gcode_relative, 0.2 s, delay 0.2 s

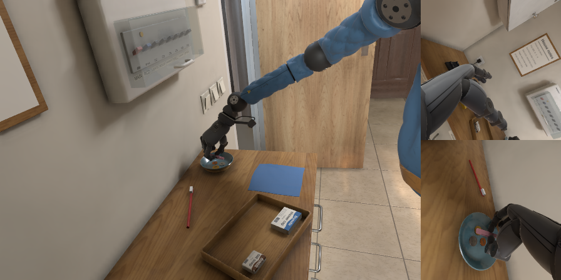R 323 -710 917, 11 -22 -97, 98 19 7, 0, tips 17 32 108, 24 53 109, 6 45 64, -14 43 57. L 425 47 1152, 1 -99 11, -99 1 13, 96, tips 17 13 122, 29 -106 124, 6 -107 125, -18 -107 121. Camera 642 152 1436, -31 -84 -44, -90 41 -15

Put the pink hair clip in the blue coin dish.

T1 G91 G1 X-0.6 Y0.1 Z-10.2 A0.0 B0.0 C0.0 S0.0
